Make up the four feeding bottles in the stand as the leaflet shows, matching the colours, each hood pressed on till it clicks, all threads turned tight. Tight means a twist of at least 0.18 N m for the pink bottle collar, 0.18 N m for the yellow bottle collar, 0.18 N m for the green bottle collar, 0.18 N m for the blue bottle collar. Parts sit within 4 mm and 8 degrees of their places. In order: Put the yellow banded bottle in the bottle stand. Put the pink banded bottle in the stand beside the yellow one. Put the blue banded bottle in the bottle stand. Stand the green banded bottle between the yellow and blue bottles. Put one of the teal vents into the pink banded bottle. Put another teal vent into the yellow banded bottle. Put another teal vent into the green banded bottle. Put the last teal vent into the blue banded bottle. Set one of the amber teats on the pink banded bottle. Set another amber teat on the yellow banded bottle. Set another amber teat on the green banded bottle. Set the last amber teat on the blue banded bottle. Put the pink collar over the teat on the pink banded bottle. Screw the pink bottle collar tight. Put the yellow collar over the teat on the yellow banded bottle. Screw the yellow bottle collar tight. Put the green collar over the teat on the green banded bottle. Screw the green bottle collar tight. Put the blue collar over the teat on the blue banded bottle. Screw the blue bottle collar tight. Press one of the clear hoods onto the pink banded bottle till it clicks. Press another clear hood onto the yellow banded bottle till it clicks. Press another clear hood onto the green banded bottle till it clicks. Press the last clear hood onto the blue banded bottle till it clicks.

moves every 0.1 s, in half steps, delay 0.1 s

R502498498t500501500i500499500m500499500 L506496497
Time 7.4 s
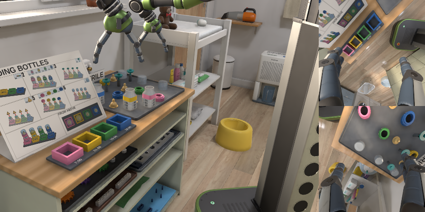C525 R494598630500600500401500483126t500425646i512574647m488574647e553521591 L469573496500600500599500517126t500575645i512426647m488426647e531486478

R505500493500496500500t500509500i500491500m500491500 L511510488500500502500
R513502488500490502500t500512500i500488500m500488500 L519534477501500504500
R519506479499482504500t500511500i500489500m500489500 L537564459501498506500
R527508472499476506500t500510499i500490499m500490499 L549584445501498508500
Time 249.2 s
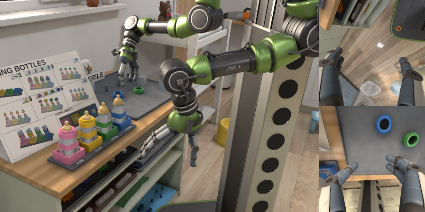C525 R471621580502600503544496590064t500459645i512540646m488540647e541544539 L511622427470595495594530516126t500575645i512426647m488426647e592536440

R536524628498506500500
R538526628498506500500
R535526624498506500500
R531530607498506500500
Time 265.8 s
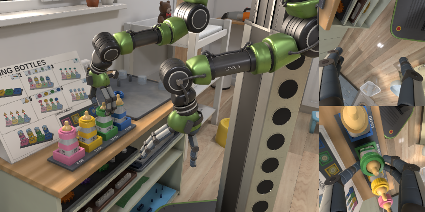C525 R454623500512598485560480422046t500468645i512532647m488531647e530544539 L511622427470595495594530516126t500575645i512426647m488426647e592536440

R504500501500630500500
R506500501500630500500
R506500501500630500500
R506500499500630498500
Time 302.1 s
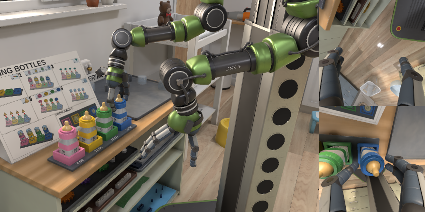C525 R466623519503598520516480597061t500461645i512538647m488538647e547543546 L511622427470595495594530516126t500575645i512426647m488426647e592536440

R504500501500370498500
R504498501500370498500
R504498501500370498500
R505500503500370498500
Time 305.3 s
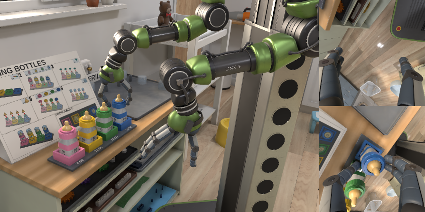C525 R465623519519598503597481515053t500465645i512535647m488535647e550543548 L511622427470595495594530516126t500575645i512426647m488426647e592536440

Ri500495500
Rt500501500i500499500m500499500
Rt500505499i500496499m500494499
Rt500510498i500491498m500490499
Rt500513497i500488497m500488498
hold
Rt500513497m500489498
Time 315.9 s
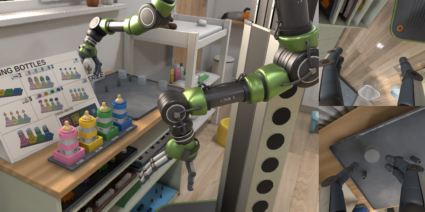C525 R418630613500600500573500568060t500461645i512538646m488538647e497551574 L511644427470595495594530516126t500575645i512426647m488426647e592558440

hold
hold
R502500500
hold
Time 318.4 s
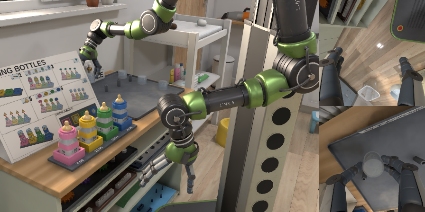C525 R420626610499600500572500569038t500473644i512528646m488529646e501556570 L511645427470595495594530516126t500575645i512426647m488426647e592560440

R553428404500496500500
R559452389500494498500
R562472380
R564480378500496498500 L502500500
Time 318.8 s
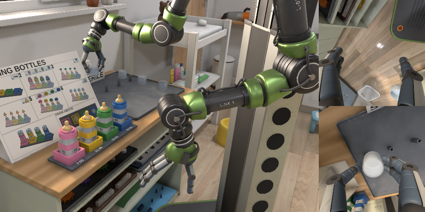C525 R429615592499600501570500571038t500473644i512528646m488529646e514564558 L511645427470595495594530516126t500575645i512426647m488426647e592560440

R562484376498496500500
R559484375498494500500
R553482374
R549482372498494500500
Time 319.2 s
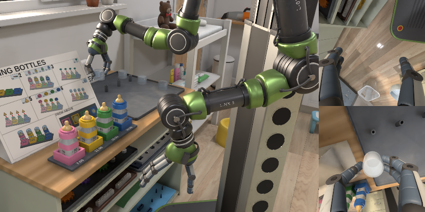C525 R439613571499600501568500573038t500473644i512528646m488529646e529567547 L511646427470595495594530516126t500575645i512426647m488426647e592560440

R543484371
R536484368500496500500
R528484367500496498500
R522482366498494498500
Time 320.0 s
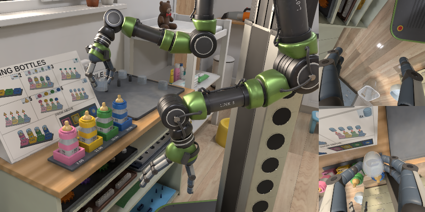C525 R447607527500600501564499576038t500473644i512528646m488529646e543567543 L511646427470595495594530516126t500575645i512426647m488426647e592560440

R483482365498494500500
R477484366
R470484369498496500500
R466484369498496500500
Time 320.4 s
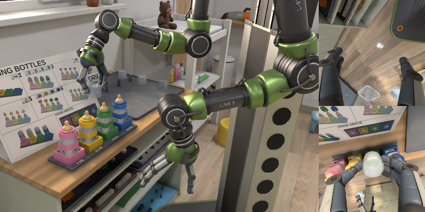C525 R444604501500600501562499578038t500473644i512528646m488529646e534568542 L511646427470595495594530516126t500575645i512426647m488426647e592560440

R460482370498496500500
R458482371498496500500
R456482373498494500500
R457486375
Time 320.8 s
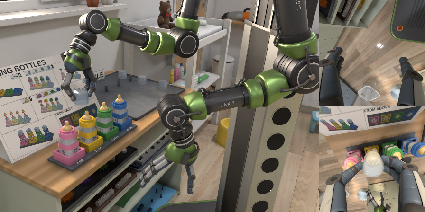C525 R436601478500600501560499580038t500473644i512528646m488529646e520566533 L511646427470595495594530516126t500575645i512426647m488426647e592560440

R463496392498496502500
R470506413
R483520450498498502500
R493526477
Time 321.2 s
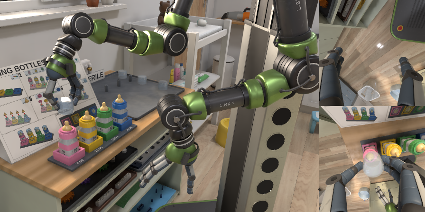C525 R430602462500600501558499581038t500473644i512528646m488529646e510562525 L511646427470595495594530516126t500575645i512426647m488426647e592560440

R501524496
R502514502t500522493i500478493m500478494
hold
R500502502
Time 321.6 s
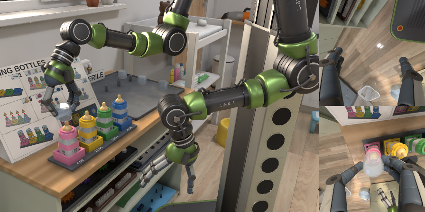C525 R430606461499600500558500581038t500473644i512528646m488529646e510562525 L511646427470595495594530516126t500575645i512426647m488426647e592560440

hold
hold
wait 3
R503498504
hold
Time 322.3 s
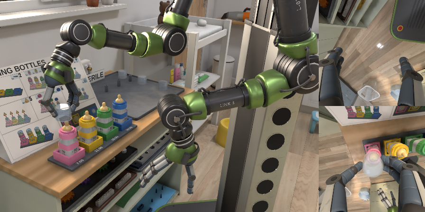C525 R430606461499600500558500581038t500473644i512527646m488529646e510562525 L511646427470595495594530516126t500575645i512426647m488426647e592560440

hold
hold
R510508501500500498500
R516516498
R516524498
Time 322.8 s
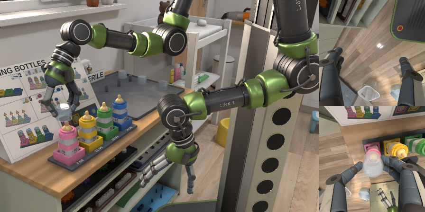C525 R431606461500600500558500581038t500473644i512527646m488529646e511562525 L511646427470595495594530516126t500575645i512426647m488426647e592560440

R510526499
R504528501
R502526502
R502520502
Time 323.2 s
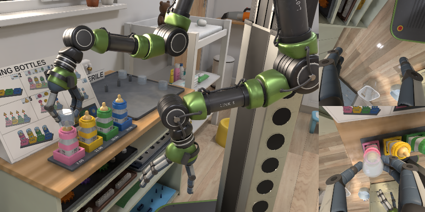C525 R432611461500600500558500581038t500473644i512527646m488529646e512563525 L511646427470595495594530516126t500575645i512426647m488426647e592560440

R502514502
R502512502
R502512502
R502512502
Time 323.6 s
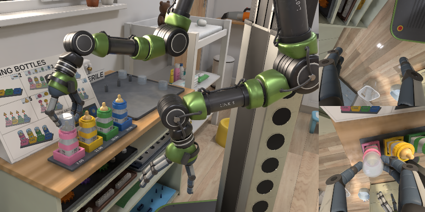C525 R432614461500600500558500581038t500473644i512527646m488529646e512563526 L511646427470595495594530516126t500575645i512426647m488426647e592560440

R502514502
R503518504
R505524503
hold
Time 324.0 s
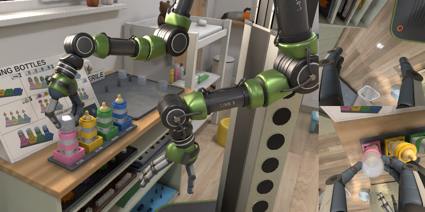C525 R432615461500600499558501581040t500471644i512528646m488529646e512563526 L511646427470595495594530516126t500575645i512426647m488426647e592560440

hold
hold
R503496504
R503480504t500526492i500480494m500479494
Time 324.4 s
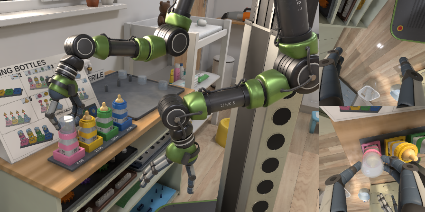C525 R432616461500600500558500581042t500470645i512528646m488529646e512563526 L511646427470595495594530516126t500575645i512426647m488426647e592560440

R500476502
R500476500
hold
hold
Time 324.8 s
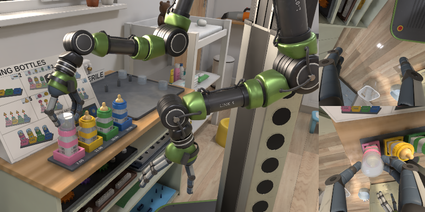C525 R432613461500600500558500581042t500470645i512528646m488529646e512563526 L511646427470595495594530516126t500575645i512426647m488426647e592560440

hold
hold
R500506502
R500514502
R502518502
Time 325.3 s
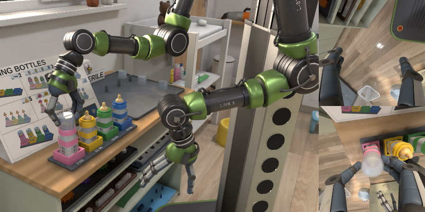C525 R432613461500600500558500581042t500470645i512528646m488529646e512563526 L511646427470595495594530516126t500575645i512426647m488426647e592560440

R502516502t500521495i500484496m500484496
Rt500507499i500495499m500494499
Rt500499500i500501500m500501500
Rt500498500i500502500m500502500
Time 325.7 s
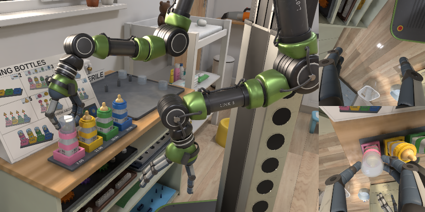C525 R432615461500600500558500581044t500468645i512529646m488530646e512563526 L511646427470595495594530516126t500575645i512426647m488426647e592560440

Ri500502500m500502500
hold
R502496500t500497500i500503500m500503500
R502470500
R503442504t500496500i500504500m500504500
R507424523t500496500i500506500m500505500
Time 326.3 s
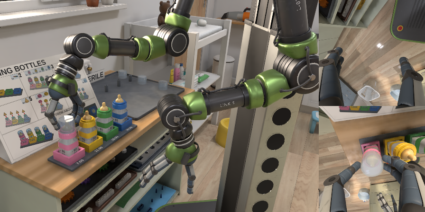C525 R432613461500600500558500581052t500465645i512532646m488534646e512563526 L511646427470595495594530516126t500575645i512426647m488426647e592560440

R515426550
R524448584500502500500
R529474607t500498500
R533498623t500499500
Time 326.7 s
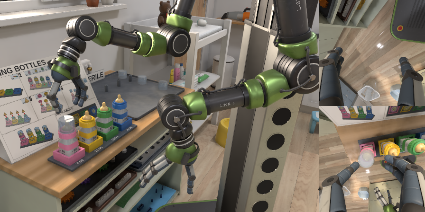C525 R435602470500600500559500581059t500461645i512537646m488538646e518565531 L511646427470595495594530516126t500575645i512426647m488426647e592560440

R536510628500502498500
R536514628
R536516626
R536516626502502500500
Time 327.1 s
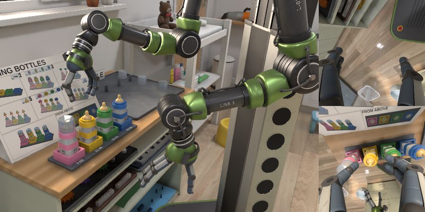C525 R440603492500600499559500581060t500461645i512538646m488538646e530567540 L511646427470595495594530516126t500575645i512426647m488426647e592560440

R536516626
R536516626
R536516626502502500500
R536516626
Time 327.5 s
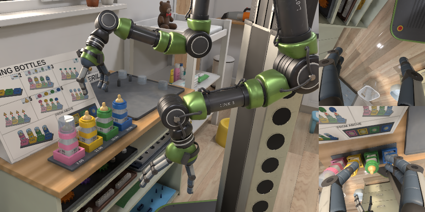C525 R446606514500600499560500580060t500461645i512538646m488538646e541568544 L511646427470595495594530516126t500575645i512426647m488426647e592560440

R535516624502502500500
R535516624502502500500
R535516624502502500500
R534516627502502500500
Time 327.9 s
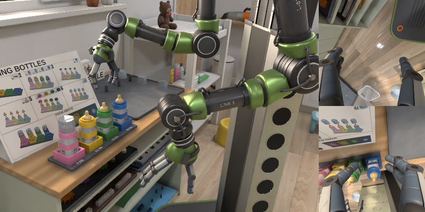C525 R452609536500600499561500579060t500461645i512538646m488538646e548567541 L511646427470595495594530516126t500575645i512426647m488426647e592560440

R534518627502502500500
R534518627502502500500
R534516627502502500500
R534516627
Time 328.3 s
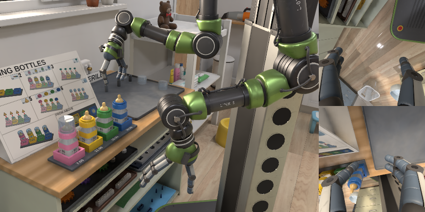C525 R458612558500600499562501579060t500461645i512538646m488538646e547567538 L511646427470595495594530516126t500575645i512426647m488426647e592560440

R534516629502502498500
R534516629
R534516629502502498500
R534516627
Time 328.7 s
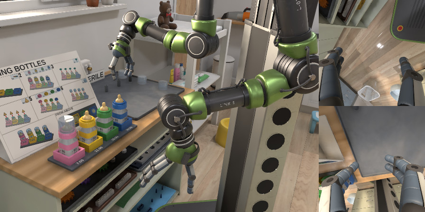C525 R464615580500600499563501578060t500461645i512538646m488538646e540568540 L511646427470595495594530516126t500575645i512426647m488426647e592560440

R536516626502502500500
R536516626
R536516628502502498500
R534516629502502498500
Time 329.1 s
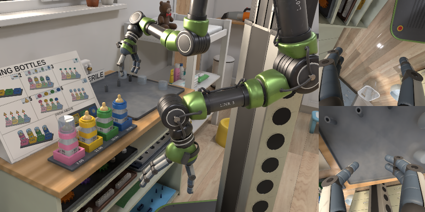C525 R470618602499600499564501577060t500461645i512538646m488538646e532567549 L511646427470595495594530516126t500575645i512426647m488426647e592560440

R534514629
R534514627502502500500
R533514625
R535516624502502500500
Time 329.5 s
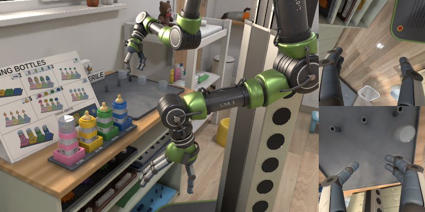C525 R476621625500600499564501576060t500461645i512538646m488538646e526565564 L511646427470595495594530516126t500575645i512426647m488426647e592560440

R535518620
R531524605502502498500
R523528580
R514530546502502500500
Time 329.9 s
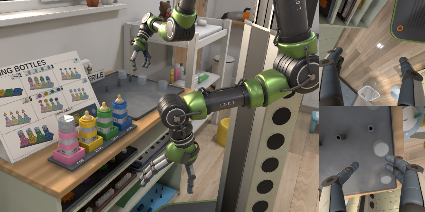C525 R481625645500600499565501576060t500461645i512538646m488538646e523559580 L511645427470595495594530516126t500575645i512426647m488426647e592560440

R507530519
R503522504
R502514500
hold
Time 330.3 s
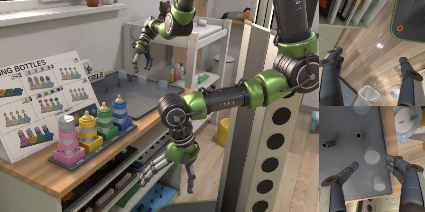C525 R482630649500600500566500575060t500461645i512538646m488538646e522558583 L511645427470595495594530516126t500575645i512426647m488426647e592560440

hold
hold
hold
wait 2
R500498498
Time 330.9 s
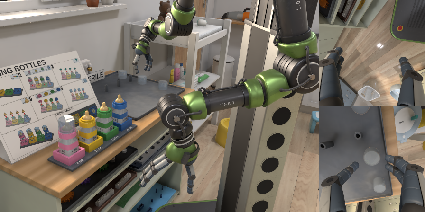C525 R482631649500600500566500575060t500461645i512538646m488538646e522558583 L511645427470595495594530516126t500575645i512426647m488426647e592560440

R499498496
hold
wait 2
R501518496
R501538496
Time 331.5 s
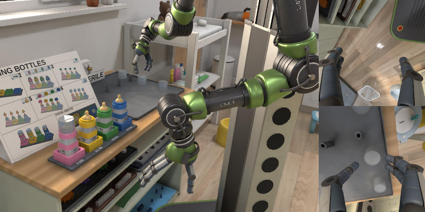C525 R482631649500600500566500575060t500461645i512538646m488538646e522558583 L511645427470595495594530516126t500575645i512426647m488426647e592560440

R502554498
R500552500t500504500i500496500m500496500
R502542498t500505500i500495500m500495500
R502526498
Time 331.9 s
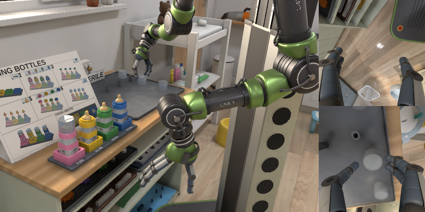C525 R482640649500600500566500575058t500462645i512537646m488537646e521556585 L511645427470595495594530516126t500575645i512426647m488426647e592560440

R502512498t500505500i500495500m500495500
Rt500505500i500495500m500495500
Rt500505500m500495500
Rt500500501i500500501m500495500
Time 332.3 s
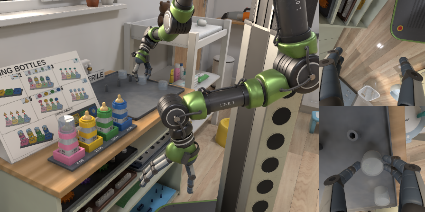C525 R482642649500600500566500575047t500467645i512532646m488532646e521556586 L511645427470595495594530516126t500575645i512426647m488426647e592560440

Rt500505499i500497499m500497499
Rt500516496i500488498m500489498
Rt500526491i500481495m500482495
R499496496t500527490i500480494m500480494
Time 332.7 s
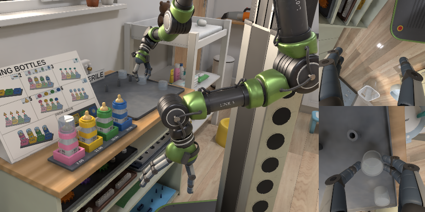C525 R482642649500600500566500575044t500470645i512530646m488530646e521556586 L511645427470595495594530516126t500575645i512426647m488426647e592560440

R498480488t500526491i500478494m500478494
R494462475t500524492m500477494
R488452439i500478494
R481452404
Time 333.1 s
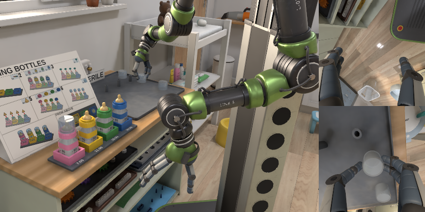C525 R481638645500600500566500575039t500473644i512529646m488529646e522559580 L511645427470595495594530516126t500575645i512426647m488426647e592560440

R475460378
R472464369
R472468367
R472470367
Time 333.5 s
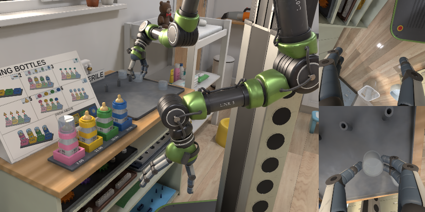C525 R476631623500600501566499575039t500473644i512528646m488529646e527566560 L511646427470595495594530516126t500575645i512426647m488426647e592560440

R472470367
R472470367
R472470369
R472470369
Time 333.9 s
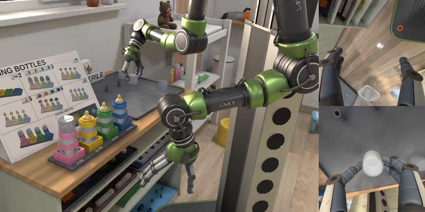C525 R471626600501600501566499575039t500473644i512528646m488529646e535568545 L511646427470595495594530516126t500575645i512426647m488426647e592560440

R472470369
R472470369
R472470369
R472470369
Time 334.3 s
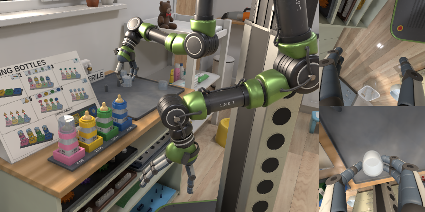C525 R466621578501600501566499575039t500473644i512528646m488529646e544567537 L511646427470595495594530516126t500575645i512426647m488426647e592560440

R472470369
R472470369
R470470369
R470470369
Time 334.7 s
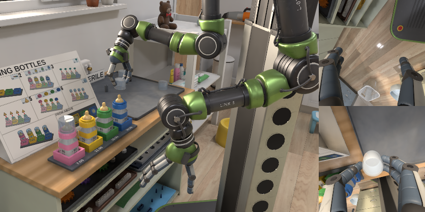C525 R461616555501600501566499575039t500473644i512528646m488529646e552566537 L511646427470595495594530516126t500575645i512426647m488426647e592560440

R470470371
R472470371
R470470369
R470470369
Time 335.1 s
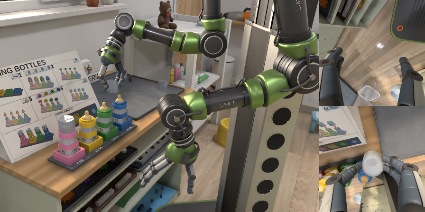C525 R456610532500600501566499575039t500473644i512528646m488529646e552566543 L511646427470595495594530516126t500575645i512426647m488426647e592560440

R470470369
R470470369
R468470367
R468470367
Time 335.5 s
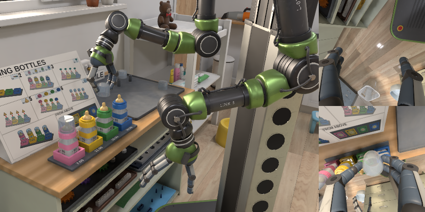C525 R450605509500600501566499575039t500473644i512528646m488529646e543567545 L511646427470595495594530516126t500575645i512426647m488426647e592560440

R470470369
R472472373
R476484386
R482498410
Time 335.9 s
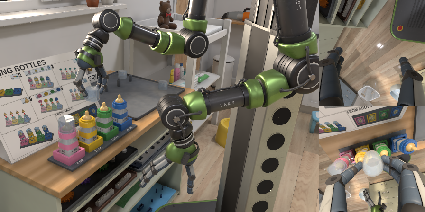C525 R445601487500600501566499575039t500473644i512528646m488529646e530567539 L511646427470595495594530516126t500575645i512426647m488426647e592560440

R488514445
R497522476
R499522494
R502516502
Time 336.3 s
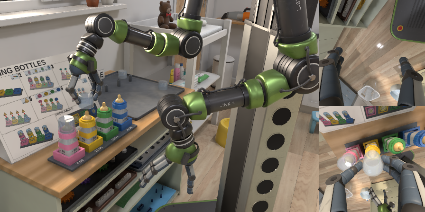C525 R443604480500600500566499575039t500473644i512528646m488529646e527567537 L511646427470595495594530516126t500575645i512426647m488426647e592560440

Rt500523493m500478493
hold
hold
hold
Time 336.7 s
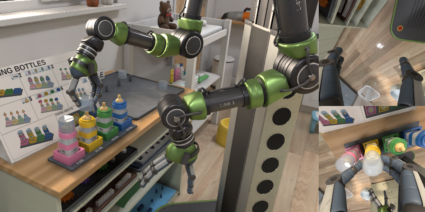C525 R444605480500600500566500575039t500472644i512528646m488528646e527567537 L511646427470595495594530516126t500575645i512426647m488426647e592560440

hold
hold
hold
R503500504
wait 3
